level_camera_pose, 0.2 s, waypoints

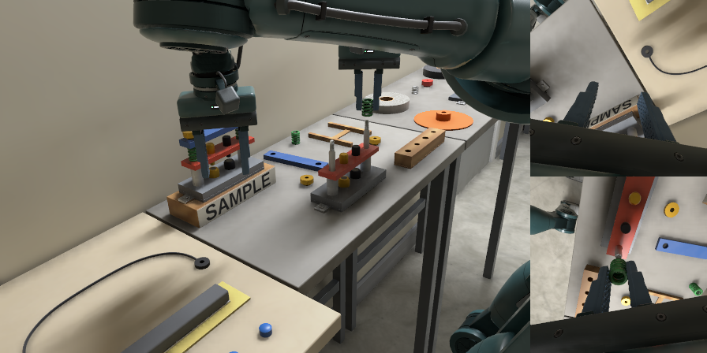R 181 292 868, 0 100 0, -98 0 20, 21. L -85 304 645, 0 100 0, -100 0 -6, 51. Base. Camera 456, -3 45 89, 100 7 0
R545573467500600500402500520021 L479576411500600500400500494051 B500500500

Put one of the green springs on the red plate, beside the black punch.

R545576467499600500402499521000 B499500500
